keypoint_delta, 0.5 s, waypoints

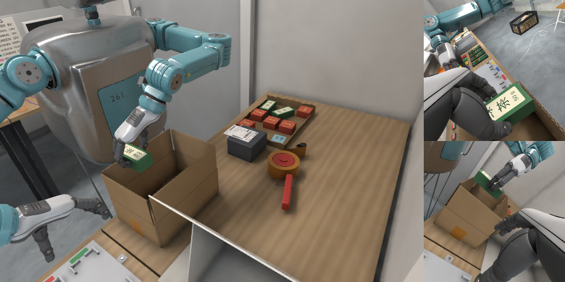R -302 440 332, 11 98 15, 67 -19 72, 96, tips 15 -12 123, 21 106 124, 4 106 125. L -230 407 539, -17 98 12, 60 1 80, 41, tips 16 -18 124, 21 -73 125, 4 -73 126. Base. Camera 645, -4 57 82, 100 6 0

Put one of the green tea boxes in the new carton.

R500500500t500500500i500500500m500500500 L495637503492499488508499512t501483497i500510498m500507498 B500500500
